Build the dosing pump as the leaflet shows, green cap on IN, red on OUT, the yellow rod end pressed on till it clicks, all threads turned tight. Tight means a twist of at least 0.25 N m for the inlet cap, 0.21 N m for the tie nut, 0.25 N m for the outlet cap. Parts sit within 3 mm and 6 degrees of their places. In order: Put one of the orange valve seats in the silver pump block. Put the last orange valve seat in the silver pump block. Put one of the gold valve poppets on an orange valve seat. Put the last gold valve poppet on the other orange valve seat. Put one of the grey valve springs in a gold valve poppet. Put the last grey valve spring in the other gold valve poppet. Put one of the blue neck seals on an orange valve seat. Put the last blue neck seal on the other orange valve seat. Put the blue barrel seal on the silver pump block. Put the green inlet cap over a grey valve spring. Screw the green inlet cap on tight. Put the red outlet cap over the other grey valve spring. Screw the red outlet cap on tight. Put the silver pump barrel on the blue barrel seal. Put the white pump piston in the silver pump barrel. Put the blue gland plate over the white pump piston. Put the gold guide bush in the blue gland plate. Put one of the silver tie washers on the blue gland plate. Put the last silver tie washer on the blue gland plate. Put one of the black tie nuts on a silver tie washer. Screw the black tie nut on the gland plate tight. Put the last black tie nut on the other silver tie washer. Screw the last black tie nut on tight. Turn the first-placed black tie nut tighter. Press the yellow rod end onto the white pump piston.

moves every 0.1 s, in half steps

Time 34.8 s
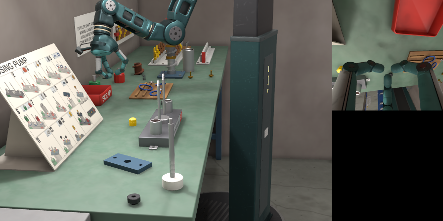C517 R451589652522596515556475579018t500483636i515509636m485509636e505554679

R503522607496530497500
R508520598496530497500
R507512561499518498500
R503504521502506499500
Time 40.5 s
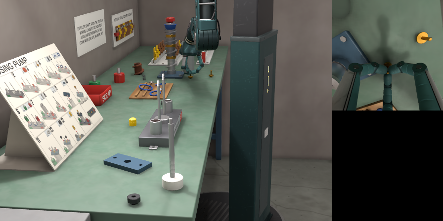C517 R527614764500600501541501409003t500491637i509505637m491505637e539561682

Rt500500499i499500500m501500500
Rt500501498i497498497m503498497
R500500500t500503497i495497495m505497495
R500498500t500505497i494496495m506496495
R500484500
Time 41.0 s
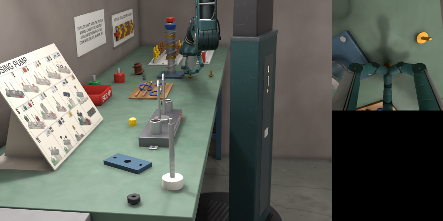C517 R527614764500600500541500409002t500491635i508505635m492505635e539561682

R498468496499500498500
R491460478496500495500
R483458455493496495500
R474460433490482494500
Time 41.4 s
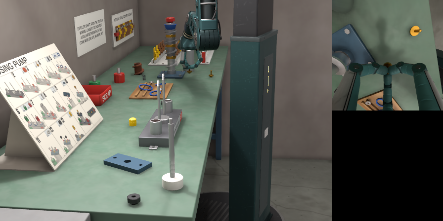C517 R525606759503600498542497409001t500491635i508505635m492505635e539561680

R468460420488464493500
R465462410483452493500
R462466409481448494500
R461468410482446495500
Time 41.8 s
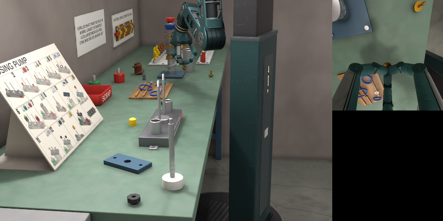C517 R518598740510599490568485428001t500492635i508505635m492505635e544560675

R460468408481444498500
R458470409480444501500
R455472408480446501500
R454472409479446503500
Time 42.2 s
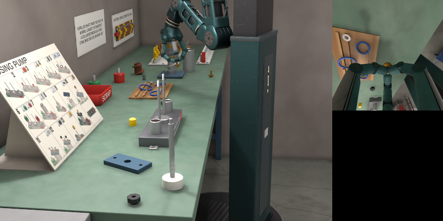C517 R509591720518597483590477463001t500492635i508505635m492505635e550560675

R452472410478446504500
R447474410478446506500
R442474413479446508500
R439476412479448508500
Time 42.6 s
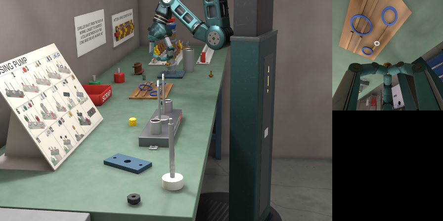C517 R499585701522595478597478505001t500492635i508505635m492505635e550561684

R436478413480448510500
R434480414481446511500
R433484413482446513500
R437488408482448513500
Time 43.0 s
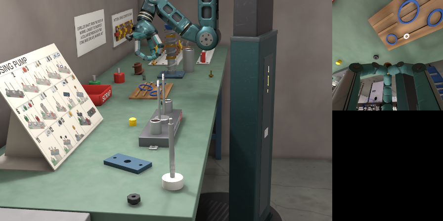C517 R485581682525594476588488545001t500492635i508505635m492505635e540562691

R446492404483448515500
R466498399484448517500
R486504393485448519500
R506508395487446520500
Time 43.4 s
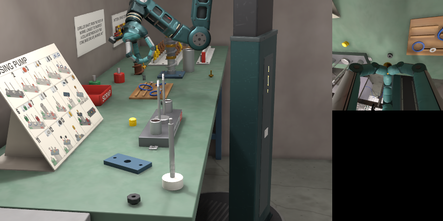C517 R478581661525594477564502576001t500492635i508505635m492505635e531562691

R522508394492446520500
R532510397494448521500
R538512399495448522500
R542514404497448521500
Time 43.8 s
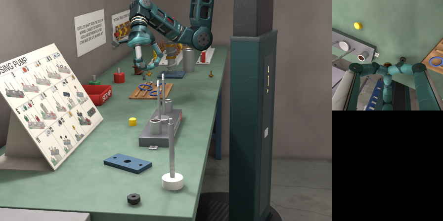C517 R485583639519597483528512595001t500492635i508505635m492505635e532562689

R543516406501448520500
R547518408505448520500
R547522413508448521500
R542526422510452520500
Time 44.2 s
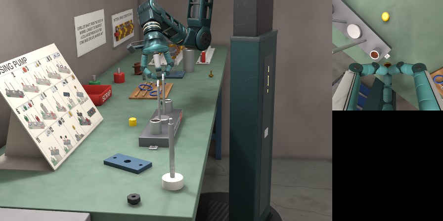C517 R494587620509599493488508599001t500492635i508505635m492505635e529561683

R536532433509458518500
R524534457505472511500
R509532482503484505500
R503520496
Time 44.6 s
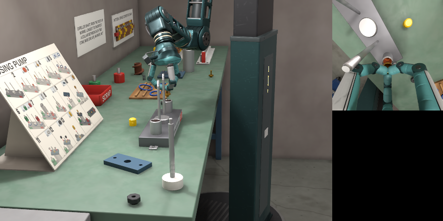C517 R500594611500600500466500594001t500492635i508505635m492505635e529560678

hold
hold
hold
R499500498504500498500
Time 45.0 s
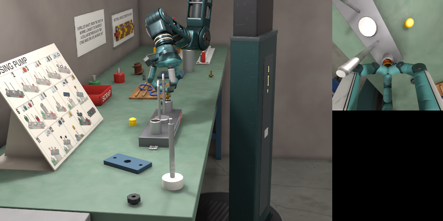C517 R500595611500600499465501594001t500492635i508505635m492505635e529561679

R498502496506500499500
R498508496506500499500
R500514500
R500518500
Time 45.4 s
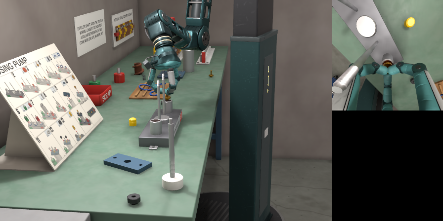C517 R499597611501600503465497594001t500492635i508505635m492505635e528560677

R500522500
R500522500
R501520502
hold
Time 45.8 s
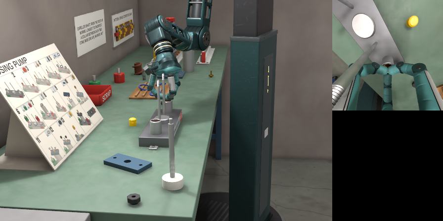C517 R499601611501600503465497594001t500492635i508505635m492505635e529560678

R500504500
hold
hold
Rt500502498i496497497m504497497
Rt500501499i499499499m502499499
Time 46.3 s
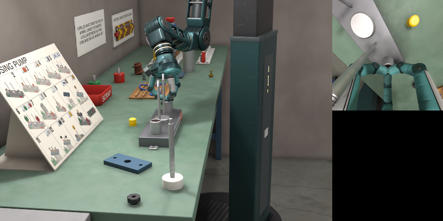C517 R499602611501600503465497594001t500491635i508505635m492505635e529560678

Rt500499500i501500500m499500500
Rt500499500i501501500m499501500
Rt500498500i502501500m498501500
Rt500498500i502501500m498501500
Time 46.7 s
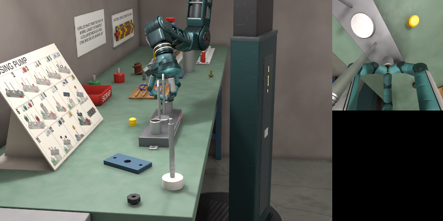C517 R499602611501600503465497594005t500490636i510506636m490506636e529560678

Rt500496500i503502500m497502500
Rt500496500
Ri502501500m498501500
Rm498501500
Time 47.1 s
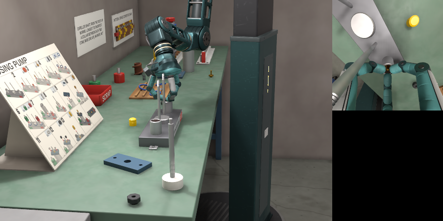C517 R499602611501600503465497594013t500485636i513507636m487508636e529560678

Rt500499501i501501501
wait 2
R499484503500504500500t500498500i502501500m498501500
R498468510499508498500
R493464532499518494500t500498500
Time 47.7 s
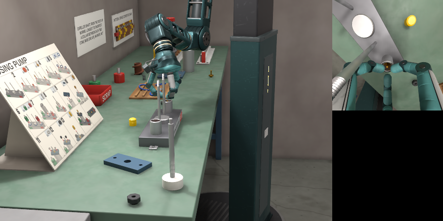C517 R499599611501600503468498595017t500483637i514508636m485509636e529560678

R489468554500526491500
R485474574502532490500
R483482584504534489500
R485488588504536489500
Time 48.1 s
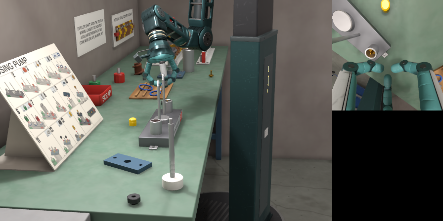C517 R496593626509600502490499599019t500482637i515509636m485509636e532562686

R485490588503536492500
R486494589505536493500
R487496588506536495500
R488496590507536496500
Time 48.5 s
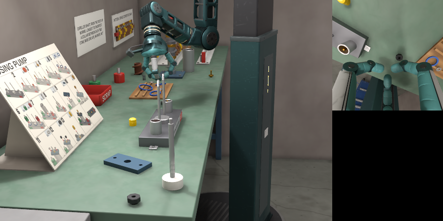C517 R494591645516599501517497599019t500482637i515509636m485509636e539562692

R489498592507536496500
R491500591507536496500
R492500593508536498500
R495500594510536497500
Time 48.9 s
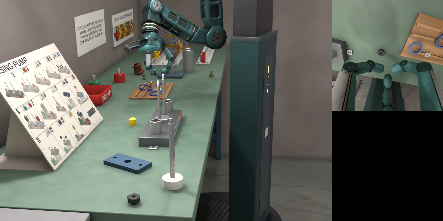C517 R492591665518598500543492590019t500482637i515509636m485509636e547562694

R498500592511536499500
R503500592509536500500
R505500593509536500500
R512500592510536502500
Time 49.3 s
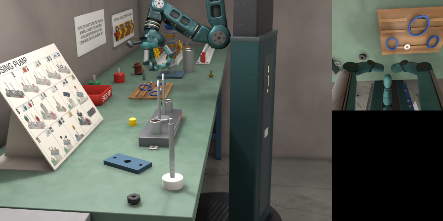C517 R493591685519598500566487574019t500482637i515509636m485509636e552561690

R516500592510536502500
R524502591508536503500
R528502589508536503500
R535502585508534503500
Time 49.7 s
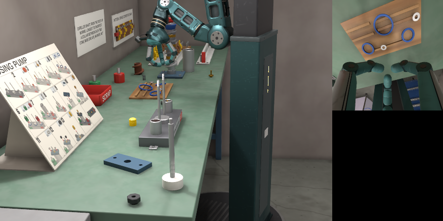C517 R497591704517599499584486552019t500482637i515509636m485509636e553560683

R541502585510534502500
R545502583509536505500
R550504580509536505500
R555506576508536503500
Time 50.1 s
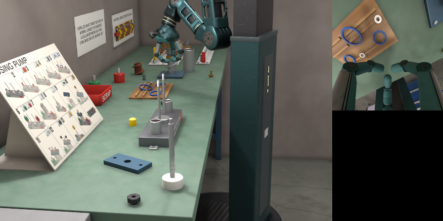C517 R507591722513599500595487527019t500482637i515509636m485509636e548560676

R556504573506536504500
R558504574506536504500
R560506573506536504500
R564506571504536505500
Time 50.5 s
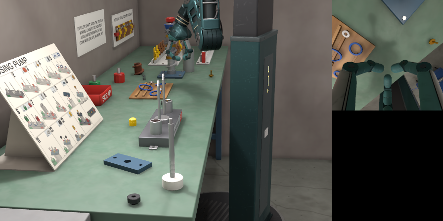C517 R520592737510600500600490500019t500482637i515509636m485509636e540561678

R565506569504536505500
R564508567504536505500
R566512566504536505500
R566514566504534505500
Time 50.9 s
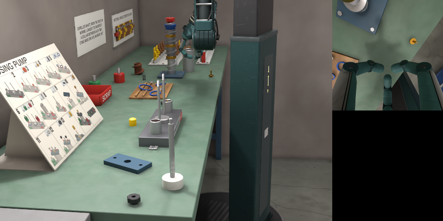C517 R533594751505600500596495473019t500482637i515509636m485509636e537562687

R567518565502532504500
R569526564502520504500
R565534560502506504500
R544536541
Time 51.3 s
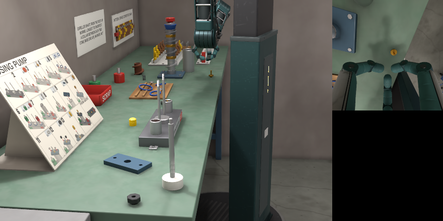C517 R548599765501600500591499458019t500482637i515509636m485509636e541562699

R523534520501500502500
R508520507
hold
hold
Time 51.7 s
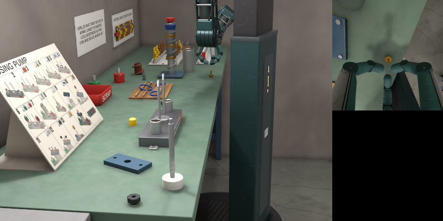C517 R551604768500600500591500458019t500482637i515509636m485509636e542561701

hold
R500500500
R500508500
R502520499
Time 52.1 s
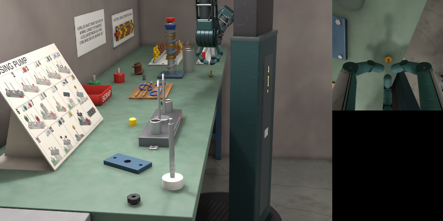C517 R551605768500600500591500458019t500482637i515509636m485509636e542561701

R503530501
R503538501
R503538501
R500528500
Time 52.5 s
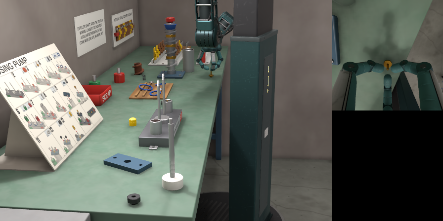C517 R552612768500600500591500458019t500482637i515509636m485509636e542562700

R500516500
R500506500
hold
hold
Rt500506500i496497500m504498501
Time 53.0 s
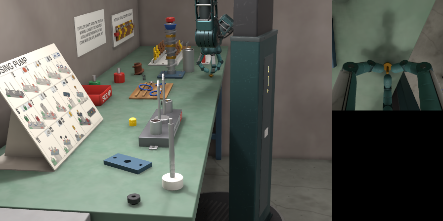C517 R552614768500600500591500458019t500482637i515509636m485509636e541562700

hold
Ri496497500m504498500
Rt500505500i495497500m505497500
Rt500504500m505497500
